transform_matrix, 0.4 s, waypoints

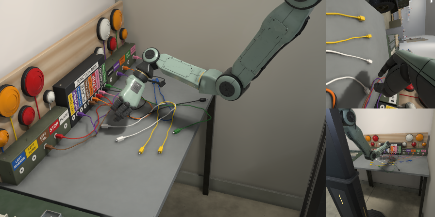R 688 38 75, 62 19 -76, -29 96 0, 10, tips 19 35 148, 21 77 150, 8 53 90, -13 48 80. Base. Camera 78 1116 880, 30 -79 -54, -94 -35 -1
matrix: -0.730 -0.292 0.618 0.688 -0.225 0.956 0.185 0.038 -0.645 -0.004 -0.764 0.075; gripper: 0.010; thumb: 0.019 0.035 0.148; index: 0.021 0.077 0.150; middle: 0.008 0.053 0.090; ring: -0.013 0.048 0.080
base: 0.000 0.000 0.000

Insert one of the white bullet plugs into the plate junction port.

matrix: -0.732 -0.288 0.617 0.687 -0.223 0.958 0.182 0.038 -0.643 -0.004 -0.766 0.075; thumb: 0.020 0.035 0.148; middle: 0.008 0.052 0.089; ring: -0.013 0.049 0.080
base: 0.060 0.000 0.001
